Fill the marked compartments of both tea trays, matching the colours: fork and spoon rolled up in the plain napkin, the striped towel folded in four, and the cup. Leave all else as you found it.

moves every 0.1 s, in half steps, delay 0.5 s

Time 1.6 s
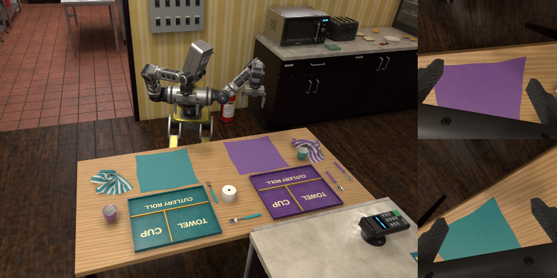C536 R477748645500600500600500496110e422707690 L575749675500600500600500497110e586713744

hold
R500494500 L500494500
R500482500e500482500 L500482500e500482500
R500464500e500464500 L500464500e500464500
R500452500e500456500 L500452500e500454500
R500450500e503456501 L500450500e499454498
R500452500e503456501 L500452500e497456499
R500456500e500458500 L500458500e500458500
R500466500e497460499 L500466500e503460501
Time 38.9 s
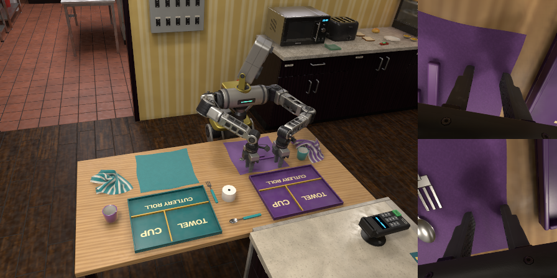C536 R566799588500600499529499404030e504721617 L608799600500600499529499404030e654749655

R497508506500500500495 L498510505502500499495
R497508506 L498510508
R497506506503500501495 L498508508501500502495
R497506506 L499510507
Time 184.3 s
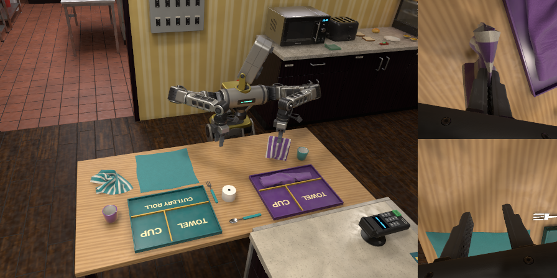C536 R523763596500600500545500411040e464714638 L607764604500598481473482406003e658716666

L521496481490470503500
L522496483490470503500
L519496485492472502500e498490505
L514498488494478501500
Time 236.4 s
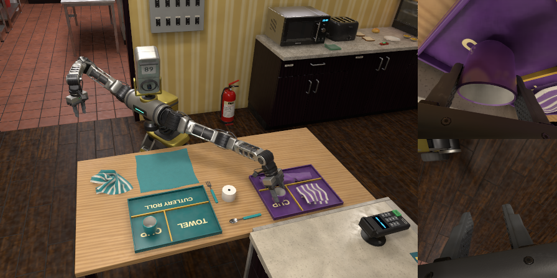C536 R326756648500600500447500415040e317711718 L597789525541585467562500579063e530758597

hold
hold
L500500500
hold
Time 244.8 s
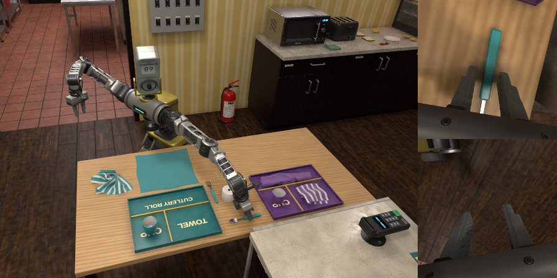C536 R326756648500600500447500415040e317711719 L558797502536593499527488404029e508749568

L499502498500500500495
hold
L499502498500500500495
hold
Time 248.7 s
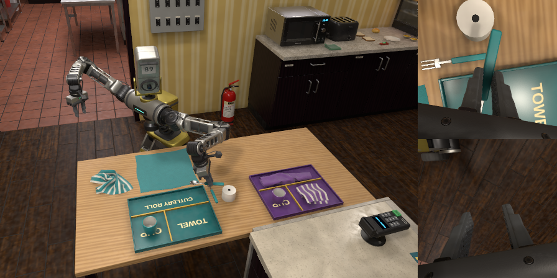C536 R326756648500600500447500415040e317711718 L512769526536593500493503400013e524737588

L494504497491500505500e507484517
L487504498483500507500e511474528
L482504496475500509500e514470538
L478506494472500511500e516476541
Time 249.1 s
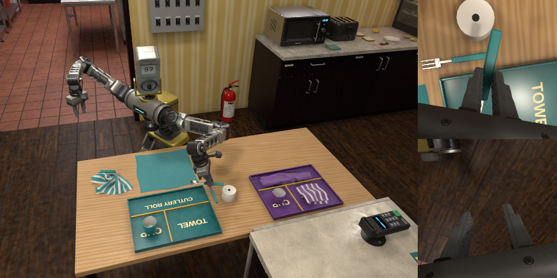C536 R326756648500600500447500415040e317711718 L512769526536593500493503400013e524737588

L477508492470500512500e516484541
L475506493470500512500e515492540
L475504496473498513500
L470506503477498513500
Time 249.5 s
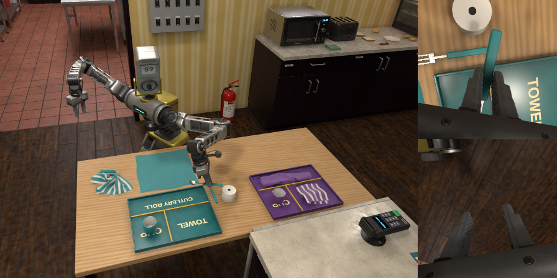C536 R326756648500600500447500415040e317711718 L509770525531594486493488401013e527733593

L460508511482500513500
L451506518488498511500
L443506525493496513500
L439508530496498514500
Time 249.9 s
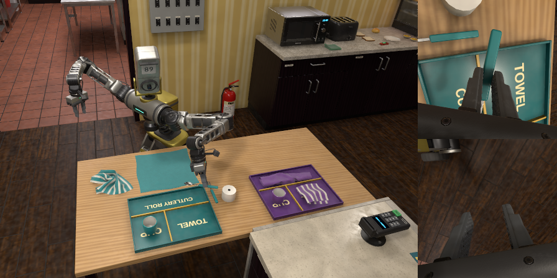C536 R326756648500600500447500415040e317711718 L504771524524592468496469405013e530731602

L438508532498498513500
L438508532500496512500
L435508532499496510500
L435508532497498511500
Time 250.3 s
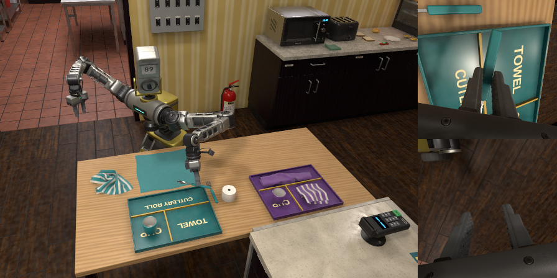C536 R326756648500600500447500415040e317711719 L494773528516590459501459409013e531731605

L437508531498498513500
L437508531498498513500e495516475
L438508532498498513500e491518471
L441508531498498513500
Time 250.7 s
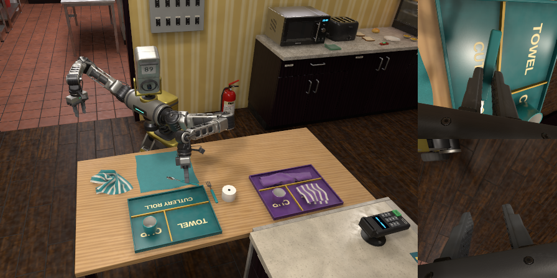C536 R326756648500600500447500415040e317711718 L480775534509590458506457410013e531732603

L447508528499498510500
L461504520499498507500
L475502512500498504500
L487502505
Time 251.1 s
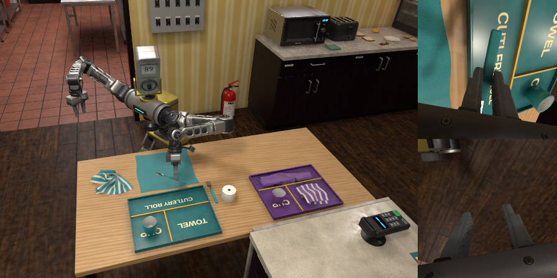C536 R326756648500600500447500415040e317711718 L466776541502590456512456411013e529735598

hold
L500500500
hold
hold
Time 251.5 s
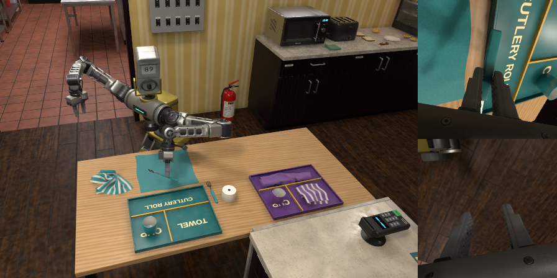C536 R326756648500600500447500415040e317711718 L457777546497589455516456412013e527737592

L497500499
B500500501
R501500497 B500500503
B500500504
R501500497500498500500 L497500499498502501500 B500500504
R501500497 L493500499 B500500505
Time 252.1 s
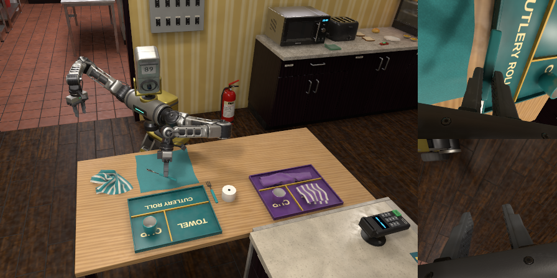C536 R326756648500600500447500415040e317711718 L456778546497589455516456411013e527737591

R501500497 L490500499500502500500 B500500506
R501500497 L492500498 B500500507
R501500497 L489500497500502500500 B500500508
R501500497 L487500498500504500500 B500500509
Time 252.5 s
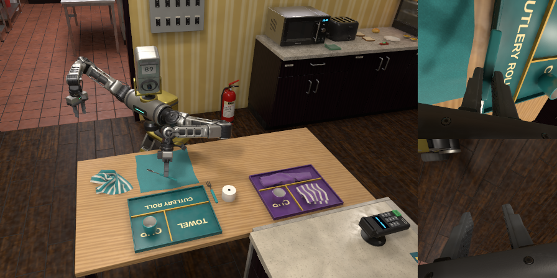C536 R327756646500600500448500414040e316711717 L457778546497589455517456412013e527737592

R500500496500498500500 L486500496 B500500510
R501500497 L485500497500504500500 B500500511
R501500497 L484500495500504500500 B500500511
R501500497 L481500495500504500500 B500500512
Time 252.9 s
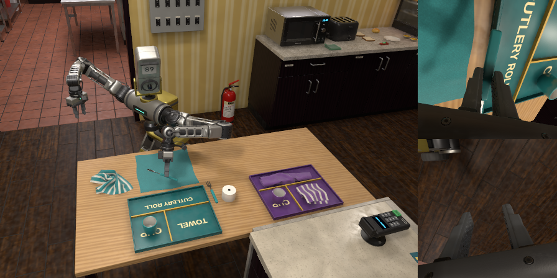C536 R328756644500600500450500413040e315711714 L458778546497589455517456412013e528738592

R501500497 L479500496500504500500 B500500513
R503500496 L479500496500504500500 B500500514
R503500496500498500500 L476498495500506500500 B500500515
L476498495500506500500 B500500516
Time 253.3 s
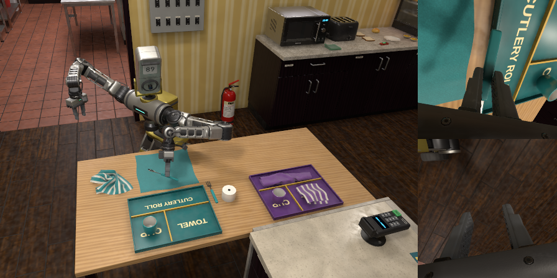C536 R329756640500600500454500411040e314710710 L459778546498589455517456412013e528740591

R501500497 L474500494500506500500 B500500516
L474500494500506500500 B500500517
L471500493500506500500 B500500518
R501500497 L471500493498506501500 B500500518
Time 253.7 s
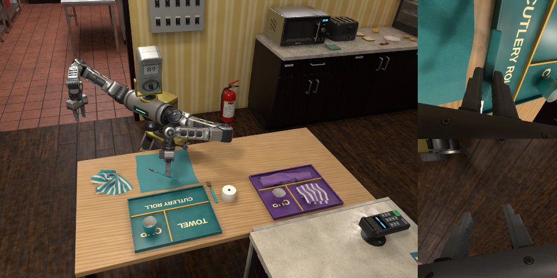C536 R331756635500600500458500409040e313710704 L459778547498589455518456412013e529743589

L468500493498508501500 B500500519
R501500497500498500500 L468500493500508500500 B500500520
L466500492500508500500 B500500520
L466500492500508500500 B500500520
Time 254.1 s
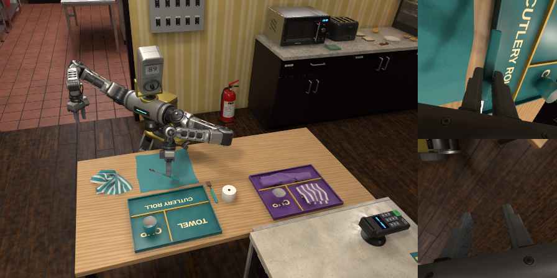C536 R333756630500600500463500407040e311710698 L460778547498589455518456412013e528747588

R502500499 L464500493500508500500 B500500521
L464500493500508500500 B500500522
R501500497 L463500491500508500500 B500500523
R501500497 L463500491500508500500 B500500523
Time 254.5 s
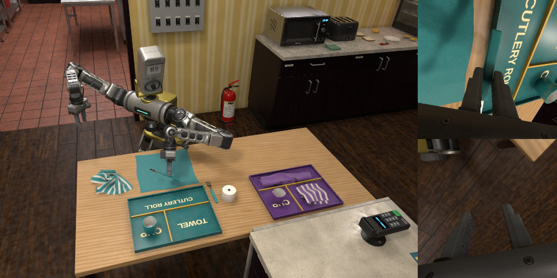C536 R335756624500600500469500405040e310710690 L461778547498589455519456412013e528752587

L461500492500508500500 B500500523
L460500490500510500500 B500500523
L459500489498510501500 B500500524
R502500499500498500500 L458500491498510501500 B500500524
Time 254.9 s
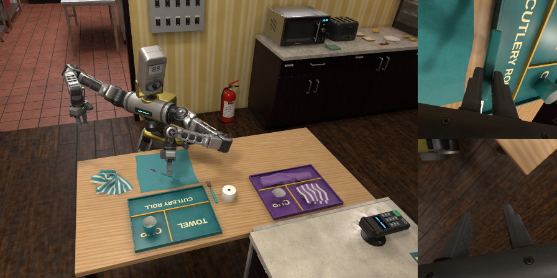C536 R339756618500600500475500403040e309709682 L461778547498589455519456412013e527756586

L458500491500510500500 B500500524
L458500491500510500500 B500500525
R499500498 L457498489500510500500 B500500525
L457498489500508500500 B500500525
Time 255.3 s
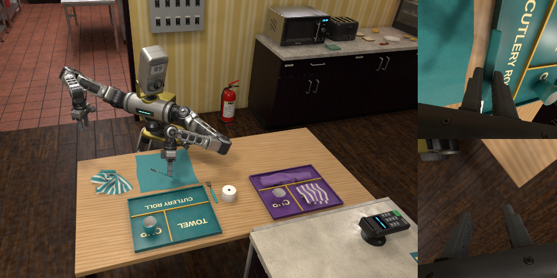C536 R343756611500600500482500402040e309709673 L461778547499589455519456412013e526759587

L456500490500510500500 B500500525
L456500490500510500500 B500500525
L456500490500510500500 B500500525
L456500490498510501500 B500500525
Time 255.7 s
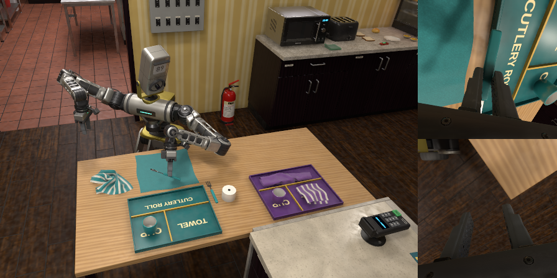C536 R348756605500600500490500400040e310709664 L462778547499589455519456412013e525761588

L456500490498510501500 B500500525
L456500488500510500500 B500500525
L456500488500510500500 B500500525
L456500490500510500500 B500500525
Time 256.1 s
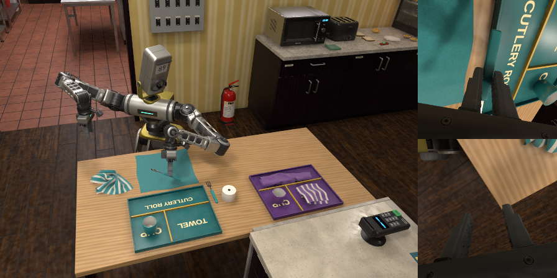C536 R354756599499600500498500400040e311709655 L462778547499589455520456412013e524762590

L456500490500510500500 B500500525
L456498490500510500500 B500500525
L456500490498510501500 B500500524
L456500490498510501500 B500500524
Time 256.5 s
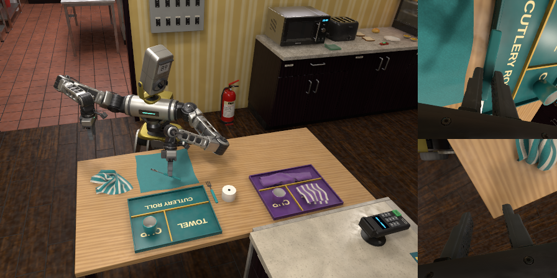C536 R360756593499600500506500400040e312709646 L462778547499589455520456412013e523762592

L457500489500510500500 B500500524
L457500489500510500500 B500500523
R498500501 L458500491500510500500 B500500523
L458498491500510500500 B500500523
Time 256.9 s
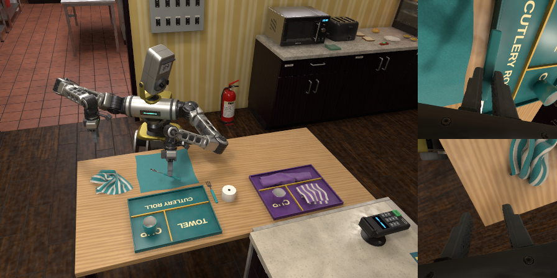C536 R367756588499600500514500401040e315709637 L461778547499589455520456413013e522762595

R498500501 L460498490500510500500 B500500522
R498500501500502500500 L460500490500508500500 B500500521
L461500492500508500500 B500500521
R498500501 L463500491498508501500 B500500521
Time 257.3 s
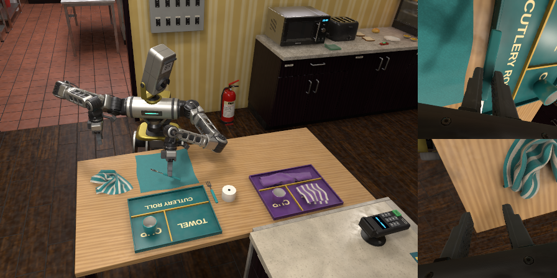C536 R372756584499600500520500402040e318709629 L461778547499589455519456412013e521762597

L463500491498510501500 B500500520
R498500501 L463500491500508500500 B500500519
L464500493500508500500 B500500518
R497500502 L467500494500508500500 B500500518
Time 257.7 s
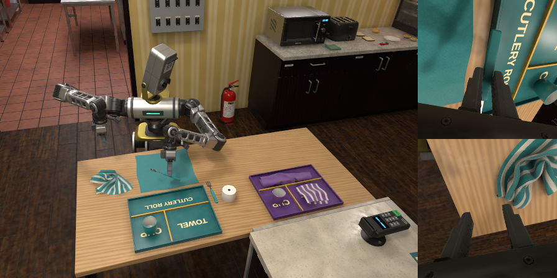C536 R378756581500600500526500403040e320709622 L461778547499589455519456412013e519761600

L468500493500508500500 B500500517
L468500493501508502500 B500500517
R498500501500502500500 L468500493500508500500 B500500516
L471498493500506500500 B500500515
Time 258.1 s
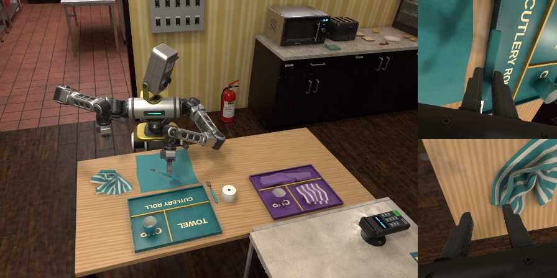C536 R384756578500600500532500405040e323710616 L460778547499589455519456412013e518761602

R497500502 L472498495500506500500 B500500514
L474500494500506500500 B500500514
R498502501 L474500494500506500500 B500500513
R498502501 L476500495500506500500 B500500512
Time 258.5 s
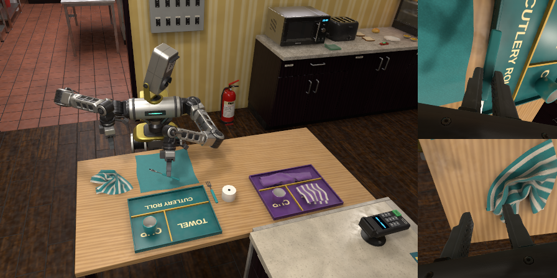C536 R388756576499600500537500407040e326710611 L460778547498589455518456412013e517760604

R497500502500502500500 L476500495 B500500511
R497500502 L479500496498504501500 B500500510
R497500502 L479500496498506501500 B500500509
L482500496 B500500508
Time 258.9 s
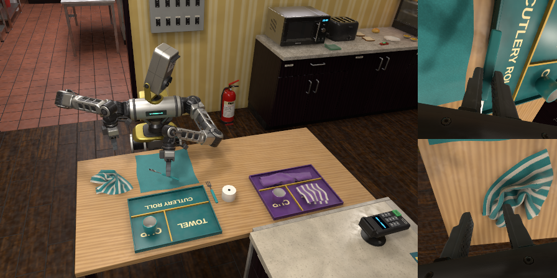C536 R391756574500600500540500408040e328710607 L459777547498589455518456412013e516759606

R497500499 L484500495500504500500 B500500507
R497500499 L485500497 B500500506
R497500502500502500500 L487500498500502500500 B500500506
L489500497500502500500 B500500505
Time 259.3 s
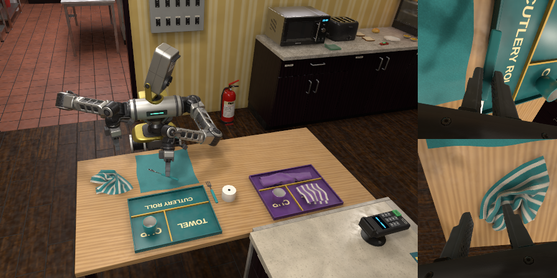C536 R394756574500600500542500409040e330711604 L459777546498589455518456412013e515759607

R498500501 L492500498 B500500504
R496500500 L492500498500502500500
L492498498500502500500 B500500502
R497500502500502500500 L493498499500502500500
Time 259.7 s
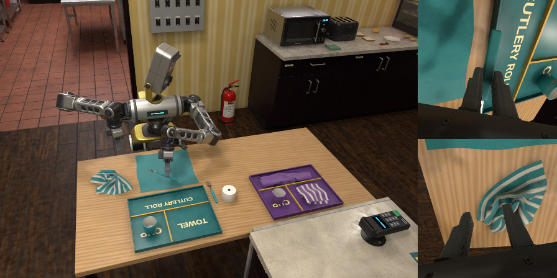C536 R396756573499600500544500410040e331711603 L458778546497589455517456412013e514759608

L496500500
R498500501 L497500499
hold
L500500500
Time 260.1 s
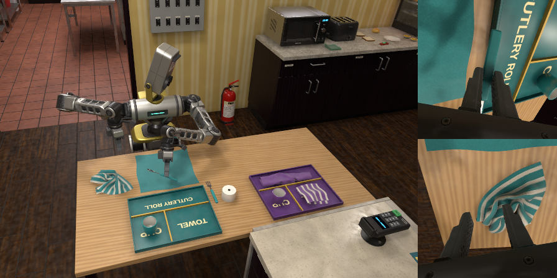C536 R396756573499600500544500410040e331711602 L457778546497589455517456412013e513758608

hold
hold
L501502506503498498500
L503506514506496494500
